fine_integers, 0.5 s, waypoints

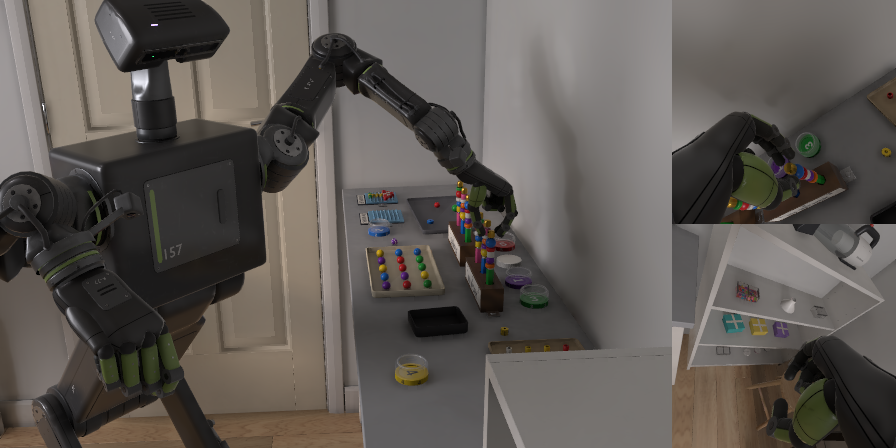R 389 -285 239, 1 1 -100, 99 16 1, 13, tips 17 27 106, 18 67 107, 7 44 74, -10 40 66, -21 39 60. L 287 535 162, -1 0 -100, -67 -74 0, 19, tips 15 -30 124, 24 -64 125, 6 -64 125, -10 -40 66, -22 -39 59. Base. Camera 1013 -620 660, -66 67 -34, 72 69 -4
38863,-28489,23947,-20383,-23892,-140,1294,1722,2721,10645,1753,6661,10749,658,4369,7405,-957,3996,6592,-2144,3853,5986,28667,53507,16234,29278,-11368,-84,1853,1502,-3014,12426,2365,-6376,12504,607,-6359,12530,-985,-4014,6573,-2162,-3926,5944,0,0,0

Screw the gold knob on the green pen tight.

38970,-28480,23897,-20388,-23894,-150,1310,1715,2657,10645,1754,6662,10744,659,4379,7360,-963,4062,6544,-2127,3855,5993,28881,53546,16139,31385,1725,-123,972,1502,-3414,12425,2365,-5976,12504,607,-5859,12530,-991,-4062,6522,-2137,-3923,5918,-11,16,-1
